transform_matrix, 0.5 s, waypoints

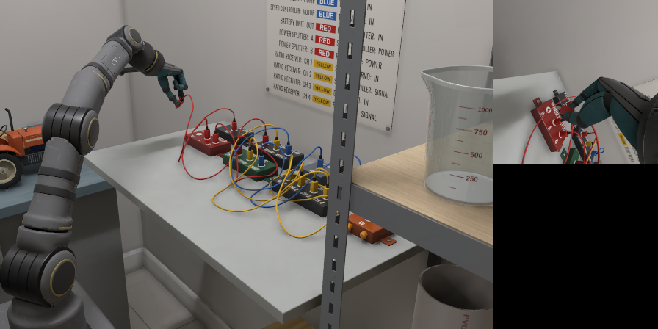R 535 298 131, 26 -16 -95, 93 30 21, 3, tips 13 25 104, 14 44 105, 5 38 53. Base. Camera -134 -864 511, 56 73 -39, 80 -61 0
matrix: -0.249 0.933 0.260 0.535 0.942 0.295 -0.157 0.298 -0.223 0.206 -0.953 0.131; gripper: 0.003; thumb: 0.013 0.025 0.104; index: 0.014 0.044 0.105; middle: 0.005 0.038 0.053
base: 0.000 0.000 0.000

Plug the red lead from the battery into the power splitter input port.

matrix: -0.426 0.806 0.411 0.585 0.645 0.589 -0.487 0.298 -0.635 0.058 -0.771 0.079; gripper: 0.000; thumb: 0.015 0.039 0.100; index: 0.017 0.030 0.099; middle: 0.005 0.038 0.052
